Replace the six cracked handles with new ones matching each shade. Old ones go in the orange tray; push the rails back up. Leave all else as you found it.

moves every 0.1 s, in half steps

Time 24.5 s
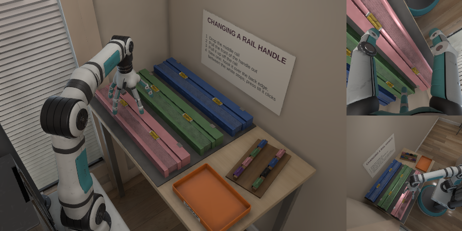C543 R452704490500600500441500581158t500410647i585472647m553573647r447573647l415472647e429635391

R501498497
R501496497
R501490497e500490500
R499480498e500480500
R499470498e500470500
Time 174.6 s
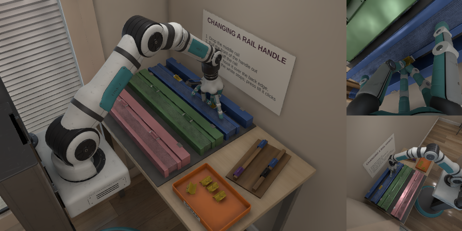C543 R540729512507600505580491559000t500492647i596469642m506506647r496505649l400467640e477609446

hold
hold
R501500497t501534471r522467467
R503502498
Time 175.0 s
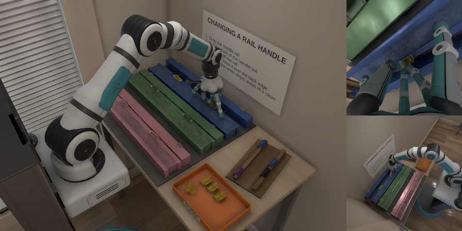C543 R540727512507600505580491559000t500492647i596469642m506506647r496505649l400467640e477608446

R506502501
R511500505t501534471m481475474r522467466
R511494505t501534471r522466466
R506488501t501534471
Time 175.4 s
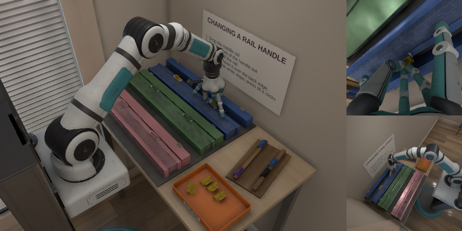C543 R541728513507600505580491559000t500492647i596469642m506506647r496505649l400467640e478610447

R502470499t501534471
R498456497t502534471
R498460497t502534471
R498474497t502534471m482475475r522466465
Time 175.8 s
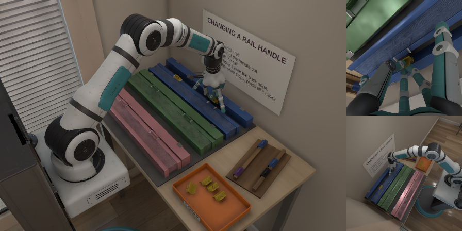C543 R542721514507600506580491559000t500492647i596469642m506506647r496505649l400467640e477607445

R501488497t502534471
Rt502534471
Rt502534471
Rt502534471
R500496493500498500500t502534471r522465464
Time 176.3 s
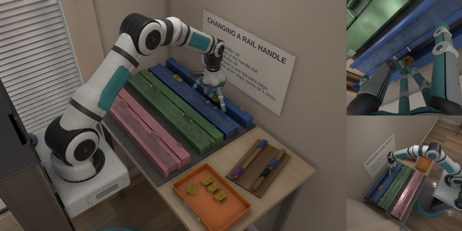C543 R542719514507600505580491559000t500492647i596469642m506506647r496505649l400467640e477606445

R500492471500490500500t502534471
R502488444498478501500t502534471
R503486417497470499500t502534471m482475476
R504488400497466499500t502534471
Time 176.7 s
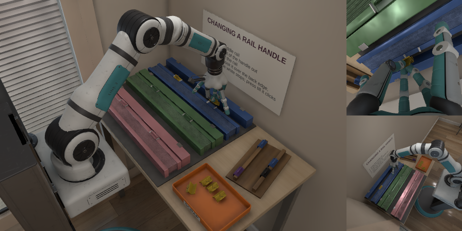C543 R542718503506600505571492570000t500492647i596469642m506506647r496505649l400467640e476601439

R504490392496464501500t502534472
R502492391496462501500t502534471r522465463
R504494392496462501500t502534471
R502496391496464501500t502534471
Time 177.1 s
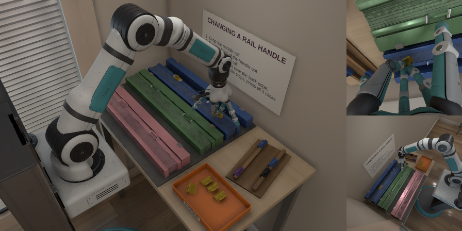C543 R543716480505600504549494587000t500492647i596469642m507505647r496505649l400467640e475592428

R502498391496464501500t503534471m483476476
R504498392496462501500t503534471m483476477r522464463
R504500392496462501500t503534471
R504500392497464502500t503534471
